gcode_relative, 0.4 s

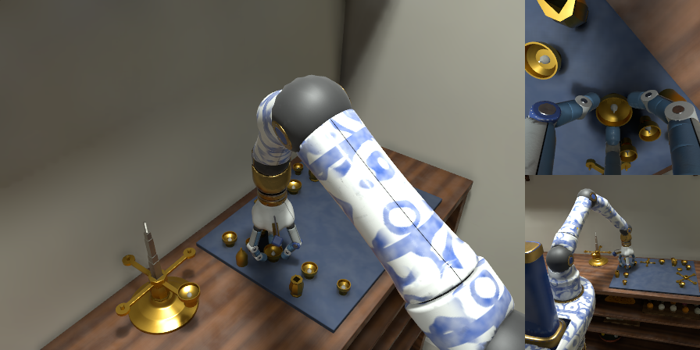R 530 -193 40, 0 -1 -100, 97 25 -1, 39, tips 0 -25 147, 24 14 147, -25 15 147. Base. Camera 54 382 802, 53 -60 -60, -77 -64 -3

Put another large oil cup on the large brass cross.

G91 G1 X0.0 Y0.0 Z0.0 A0.0 B0.0 C0.0 S21.3
M100 (thumb) 0.0 5.8 -2.8
M100 (index) -7.8 -5.1 -4.1
M100 (middle) 8.6 -4.6 -3.2
